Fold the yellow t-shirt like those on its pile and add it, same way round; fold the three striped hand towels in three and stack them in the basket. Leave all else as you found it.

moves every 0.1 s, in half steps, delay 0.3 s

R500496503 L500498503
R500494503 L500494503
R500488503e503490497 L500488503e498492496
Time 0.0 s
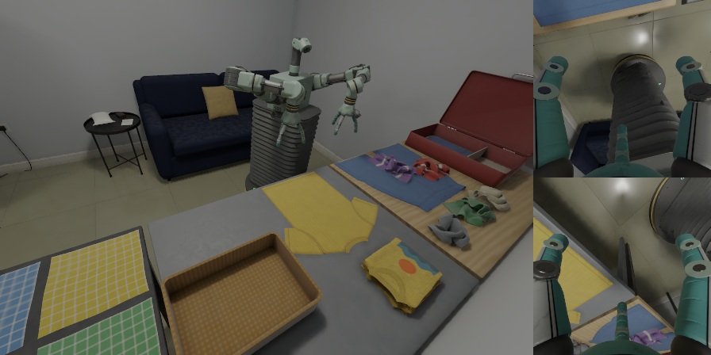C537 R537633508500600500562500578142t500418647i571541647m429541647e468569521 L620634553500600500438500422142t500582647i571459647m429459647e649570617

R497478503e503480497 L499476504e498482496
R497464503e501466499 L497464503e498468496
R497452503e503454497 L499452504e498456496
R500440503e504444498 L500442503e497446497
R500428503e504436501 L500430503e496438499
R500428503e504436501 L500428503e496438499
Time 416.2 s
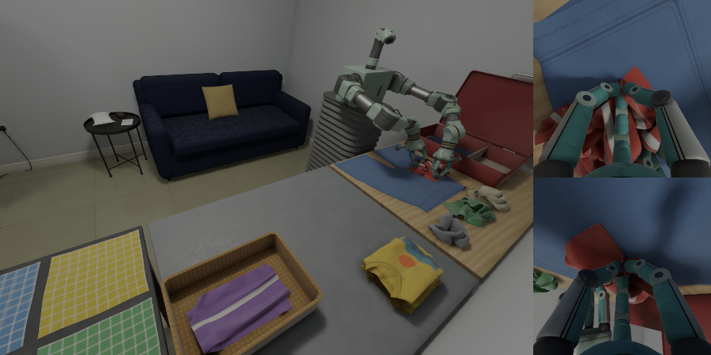C537 R735665524539587469573491568005t500492649i510506649m490505649e652597510 L748666499495596471415481450003t500512649i508495649m493495649e771593581

Rt500534475 Lt500468479i467520466m536521466
Lt500466476i465522463m538523461
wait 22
L499496504
hold
hold
hold
L499496501
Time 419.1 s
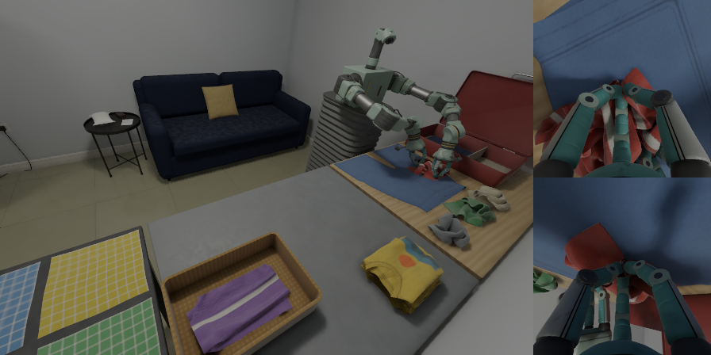C537 R735665524539587469573491568002t500494648i508507648m491506648e652597510 L748666499495596471415481450000t500510648i504496647m494495648e771593581

hold
L499494501
R499490501e497494500 L499488501e494496495
R499474501e497480500 L499474501e496482496
R499454501e497460500 L499454501e496464496
R499436501e499444499 L497436503e496446496
R497426503e499434499 L497424503e497436497
R497426503e499434499 L499424504e496434496
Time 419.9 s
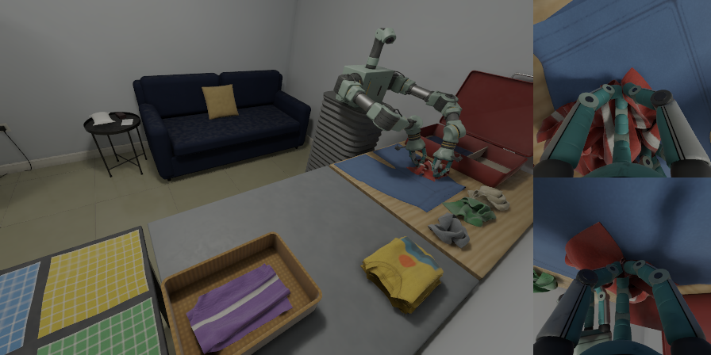C537 R735664524539587469573491568002t500494648i508507648m491506648e652596510 L748665499495596471415481450000t500510648i504496647m494495648e772592581

R497428503e499434499 L499428504e496436496
R499432501e499438499 L500432503e496440496
R499440501e499444499 L499440501e494446495
R499448501e499452501 L499446501e494452495
R499452501e499454501 L497450503e493454496
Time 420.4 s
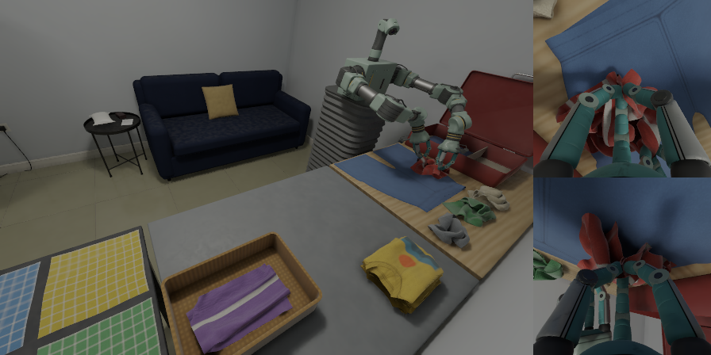C537 R735652524539587469573491568002t500494648i508507648m491506648e652584509 L748652499496596471415481450000t500510648i504496647m494495648e772580582

R499458501e499460501 L497458503e491460495
hold
hold
hold
hold
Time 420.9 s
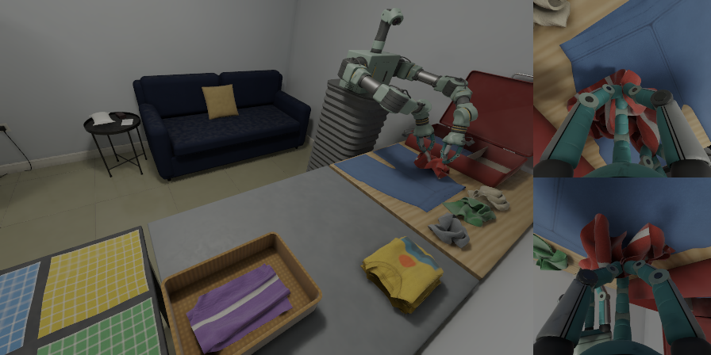C537 R735641524539587469573491568002t500494648i508507648m491506648e652574509 L748642499496596471415481450000t500510648i504496647m494495648e772569582

hold
hold
hold
hold
hold
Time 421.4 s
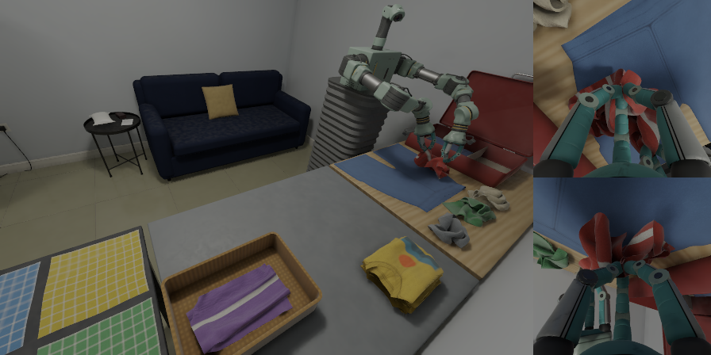C537 R735640524539587469573491568002t500494648i508507648m491506648e652572510 L748641499495596471415481450000t500510648i504496647m494495648e772568581

hold
R496478504499494501500 L503476508499492501500
R494458510497488503500 L508456515499486501500
R491440513496484504500 L514438520497480503500
R490434515498484506500 L514432523497480503500
R490434515498484506500 L514430523497478503500
R488434513498484506500 L514432523497478503500
R488432513496482504500e494446495 L514430523497478503500
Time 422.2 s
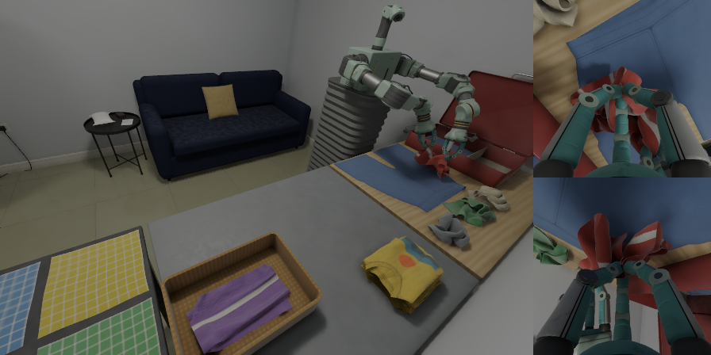C537 R734636525540587470570493571002t500494648i508507648m491506648e651569509 L749637500496595470418480446000t500510648i504496647m494495648e774565583

R488432513496482504500e494442498 L514432523496478504500
R490432515496482504500 L514430523496478504500
R490432515495482506500 L514432523496478504500
R490432515495482506500 L514432523497478503500
R488434513496482507500 L514432523497478503500
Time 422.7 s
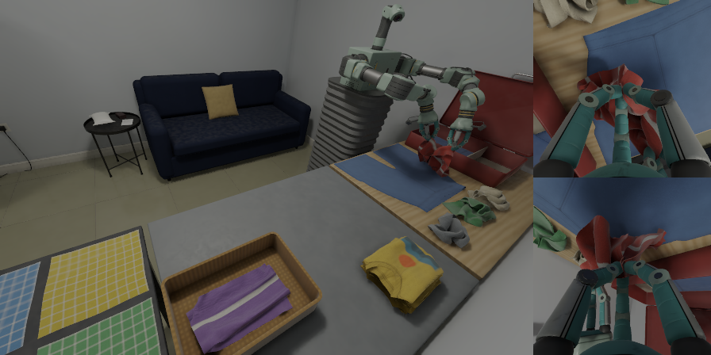C537 R732624527540587473561497579002t500494648i508507648m491506648e650558508 L753624504499595468427477435000t500510648i504496647m494495648e779557588

R484436510495480509500 L512434526499474504500
R478438504494476510500 L508436531498470506500
R472440502489472512500 L505440534499466507500
R469442499489470512500 L502442534499464507500
R467442498488470513500 L502442534499462507500
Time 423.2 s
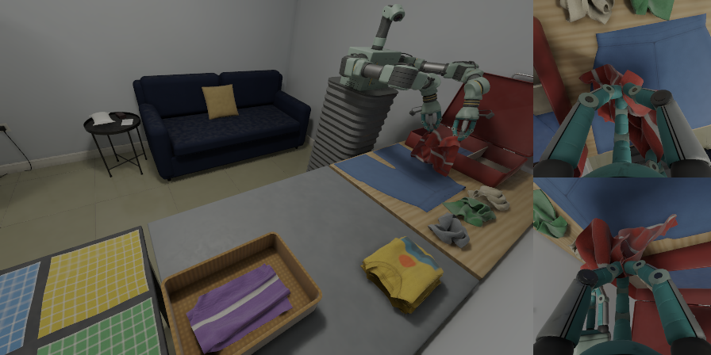C537 R731612529539588475552501586002t500494648i508507648m491506648e649548508 L756612508501594466438474426000t500510648i504496647m494495648e783550593

R467442498488470513500 L502442534499462507500
R467442498488470513500 L502442534499462507500
R469442499488470513500 L504442535499464507500
R470442498488470513500 L504442535499464507500
R470442498488470513500 L502442534499464507500
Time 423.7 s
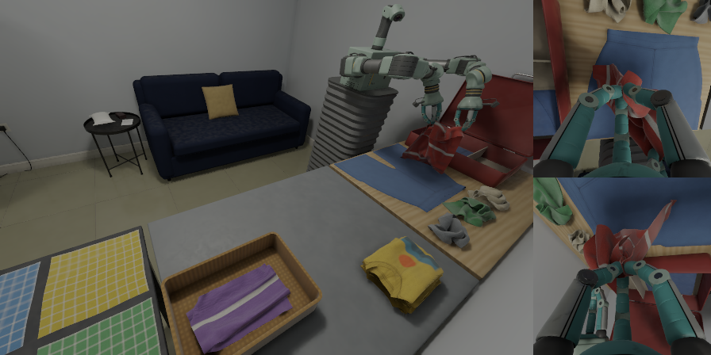C537 R725601529537590476534511593002t500494648i508507648m491506648e644538508 L757601514505594466458471414000t500510648i504496647m494495648e785543597

R469442496488470513500e471448512 L502442534499462507500
R469444496488470513500e470448513 L501444535499462507500
R468450491490470515500 L492450536499462507500
R471458485488468516500 L483458538499464507500
R470464479490468518500 L473466540499464507500
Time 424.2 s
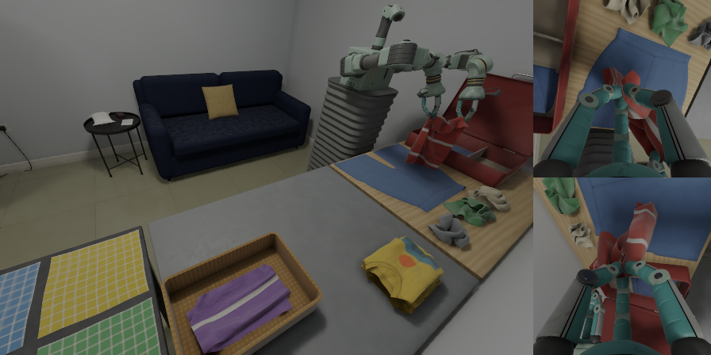C537 R720591528534591476514521597002t500494648i508507648m491506648e639528510 L758591520509594467482468407000t500510648i504496647m494495648e787537602

R472468475488468519500 L468470539498464506500
R472470475488470519500 L467470540496462507500
R472470475488470519500 L467470540496462507500
R472470475490470518500 L466470542496462507500
R470470476490468518500 L466470542496462507500
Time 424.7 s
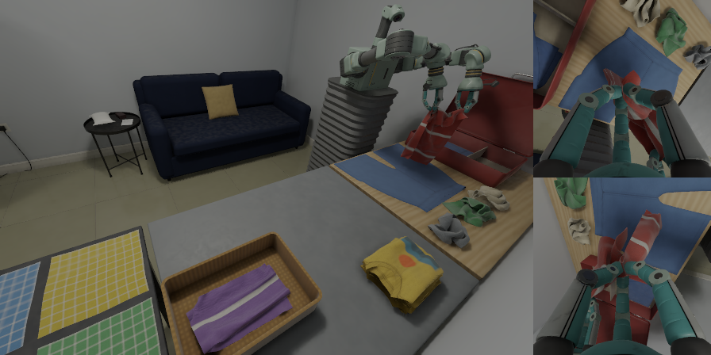C537 R714583525529593476491528596002t500494648i508507648m491506648e633520512 L755583527512594468506467406000t500510648i504496647m494495648e787532605

R469470475488468519500 L467470540498462506500
R469470475487468518500 L467470540498464506500
R472470475487468518500 L467470540499464507500
R473472476488470516500 L468472539499466507500
R481478483491478513500 L476478530498474506500
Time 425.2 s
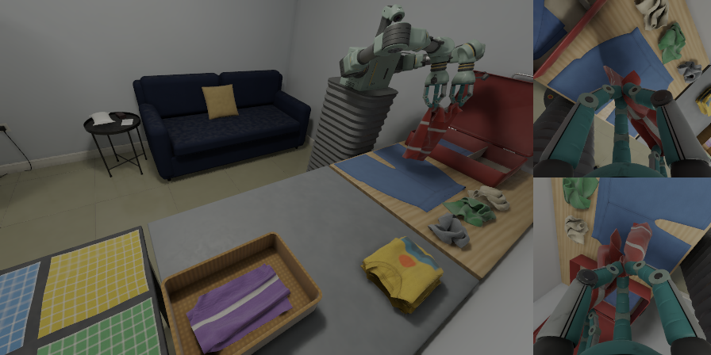C537 R709578520523594474469532589002t500494648i508508648m491506648e629514514 L750578534516594469531466411000t500510648i504495647m494495648e786529606

hold
hold
hold
L499498501
hold
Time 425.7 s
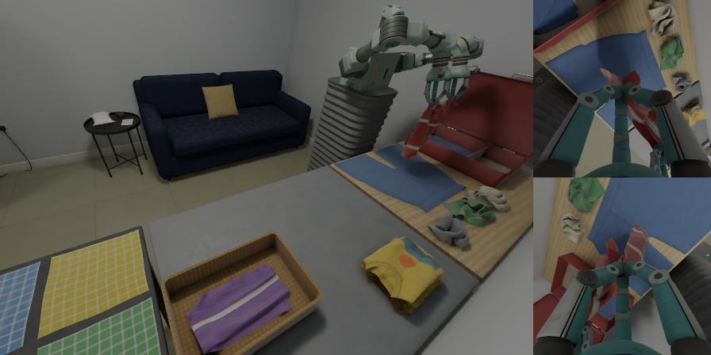C537 R704573516518594471450534580002t500494648i507508648m491506648e626510516 L745573541518594471549466420000t500510648i504495647m494495648e785525606

R497498503
hold
hold
hold
hold
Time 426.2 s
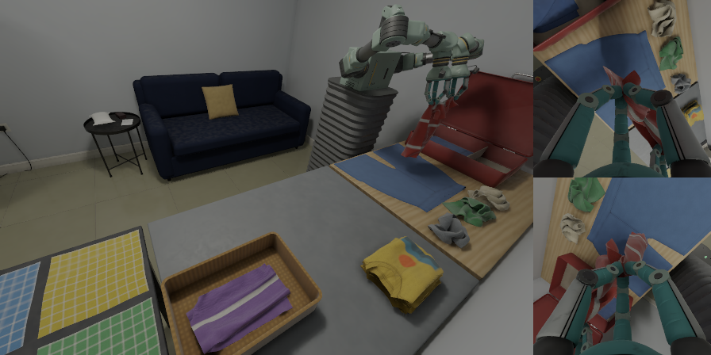C537 R704573515518594471450534580002t500494648i507508648m491506648e626510516 L745573541518594471550466420000t500510648i504495647m494495648e784525606

hold
hold
hold
hold
hold
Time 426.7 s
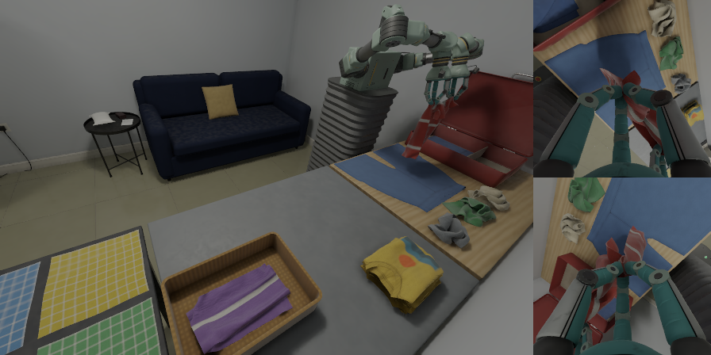C537 R704573516518594471450534580002t500494648i507508648m491506648e626510516 L744573541518594471550466420000t500510648i504495647m494495648e784525606

hold
hold
hold
hold
hold
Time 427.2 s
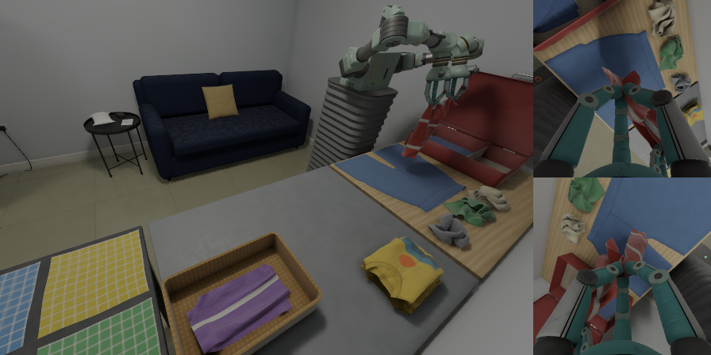C537 R704573516518594471450534580002t500494648i507508648m491506648e626510516 L744573541518594471550466420000t500510648i504495647m494495648e784525606

hold
hold
hold
hold
hold
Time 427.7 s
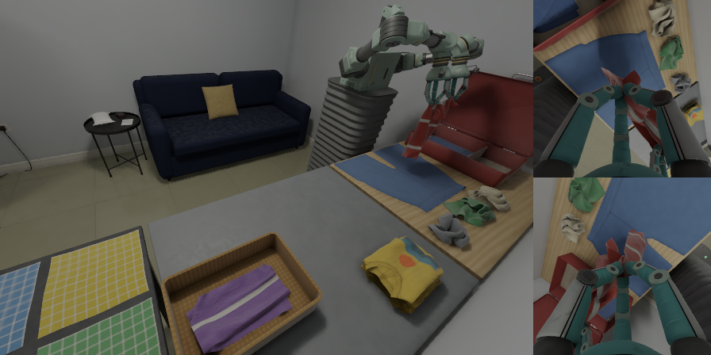C537 R704573516518594471450534580002t500494648i507508648m491506648e626510516 L744573541518594471550466420000t500510648i504495647m494495648e784525606

B500497500
B500491500
B500484500
B500477500
R490498496501500499500 B499471500
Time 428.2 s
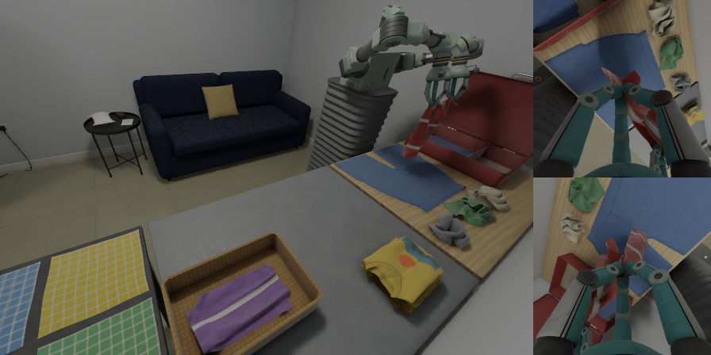C537 R704573516518594471450534580002t500494648i507508648m491506648e625510516 L744573541518594471550466420000t500510648i504495647m494495648e784525605

R491498498 B499465500
B499460500
B500455501
B500450501
B499446501
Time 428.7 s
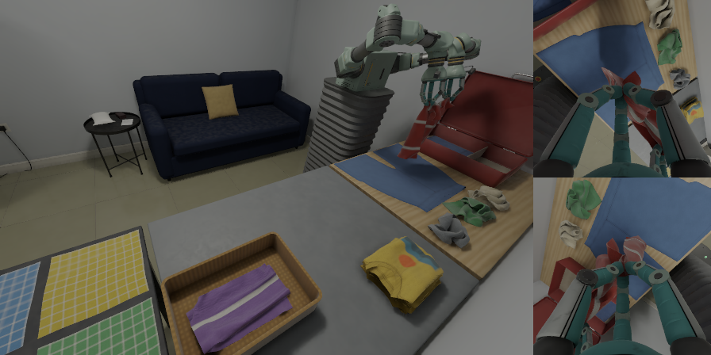C537 R694573510518594471450534580002t500494648i507508648m491506648e615510510 L734573535518594471550466420000t500510648i504495647m494495648e774525599

B499441500
B499437500
B499433500
B499431500
B499428500
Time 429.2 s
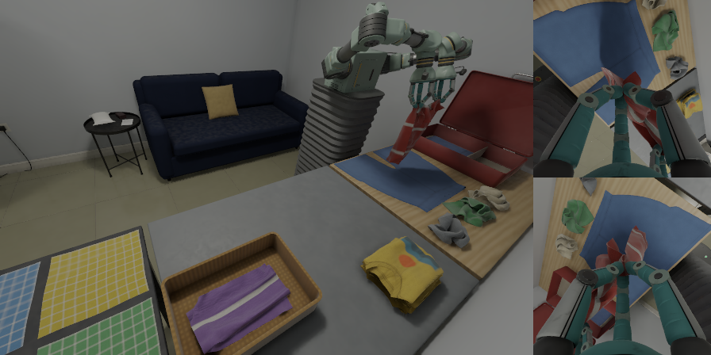C537 R673573497518594472450534580002t500494648i507508648m491506648e594510497 L714573522518594471550466420000t500510648i504495647m494495648e753525587

B499426501
B499425501
B499424501
B499424500
B499424500
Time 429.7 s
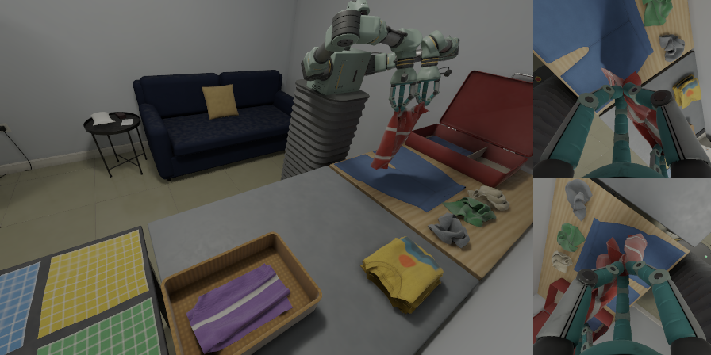C537 R643573480518594472450534580002t500494648i507508648m491506648e564510480 L683573505518594471550466420000t500510648i504495647m494495648e723525570

B499425500
B499426501
B499428501
B499431500
B499433500
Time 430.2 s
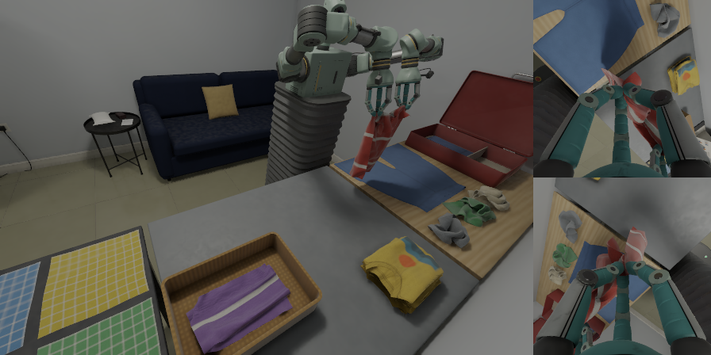C537 R611573460518594472449534579002t500494648i507508648m491506648e532510461 L651573486518594471550466421000t500510648i504495647m494495648e691525551

B499436500
B499440501
B499445501
B500450501
B500454500
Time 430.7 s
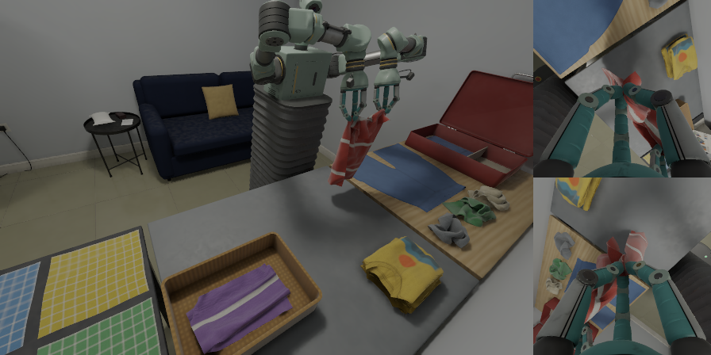C537 R581573443518594472449534579002t500494648i507508648m491506648e503510443 L622573468518594471550466421000t500510648i504495647m494495648e661525534

B500459500
B499465500
B499471500
B499477500
B500483500
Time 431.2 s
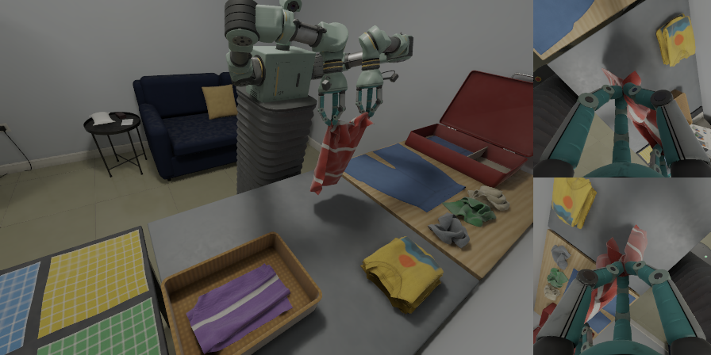C537 R560573430518594472449534579002t500494648i507508648m491506648e482510431 L601573456518594471550466421000t500510648i504495647m494495648e640525521

B500490500
hold
hold
hold
hold
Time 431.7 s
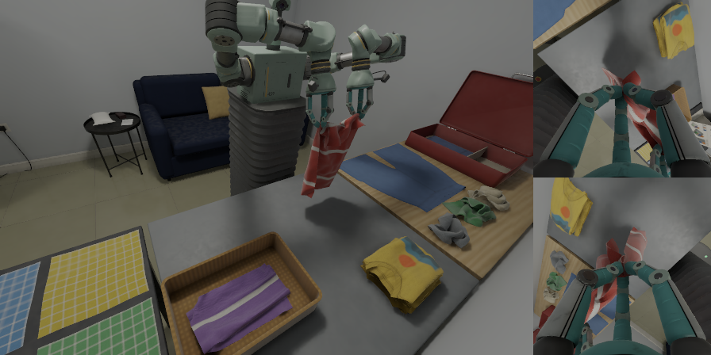C537 R551573425518594472449534579002t500494648i507508648m491506648e473510425 L591573450519594471550466421000t500510648i504495647m494495648e631525516

hold
hold
hold
hold
hold
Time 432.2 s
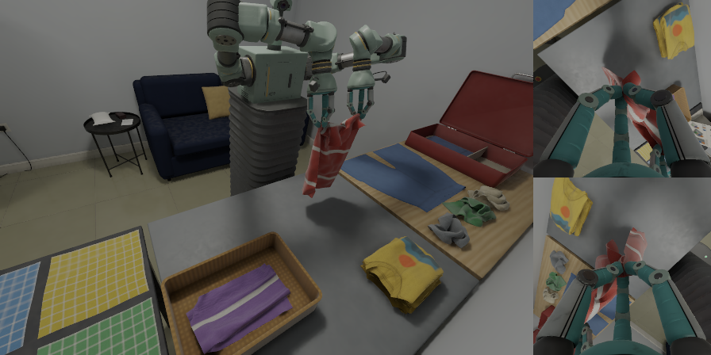C537 R552573425518594472449534579002t500494648i507508648m491506648e473510425 L592573451518594471551466421000t500510648i504495647m494495648e631525516

hold
hold
hold
hold
hold
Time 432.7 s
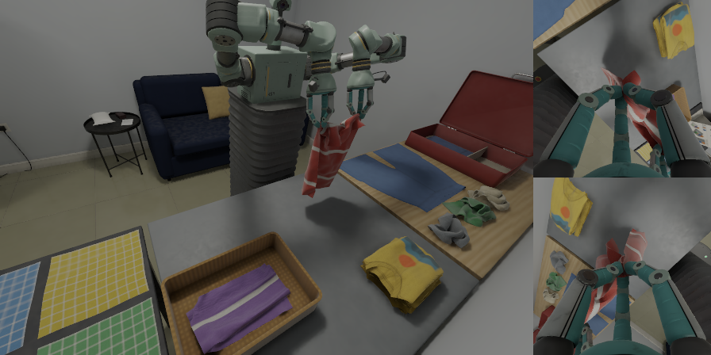C537 R551573425518594472449534579002t500494648i507508648m491506648e473510425 L592573451518594471551466421000t500510648i504495647m494495648e631525516

hold
hold
hold
hold
hold
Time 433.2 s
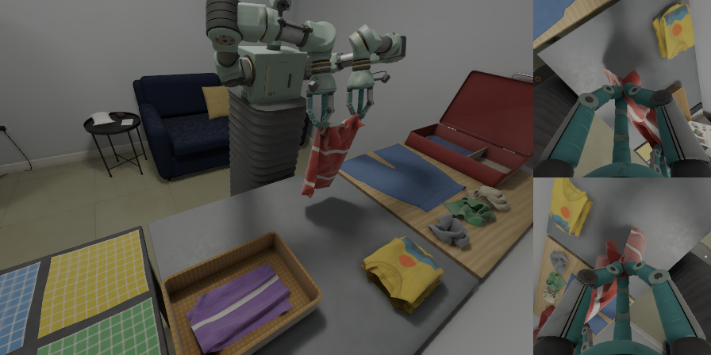C537 R551573425518594472449534579002t500494648i507508648m491506648e473510425 L591573451518594471551466421000t500510648i504495647m494495648e631525516

hold
hold
hold
hold
hold
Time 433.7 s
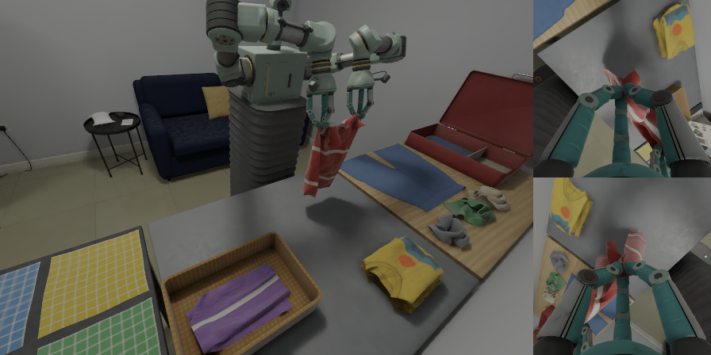C537 R551573425518594472449534579002t500494648i507508648m491506648e473510425 L592573451518594471551466421000t500510648i504495647m494495648e631525516

hold
hold
R494500500 L502500504
R491502498 L505502507
R490504496 L509504508
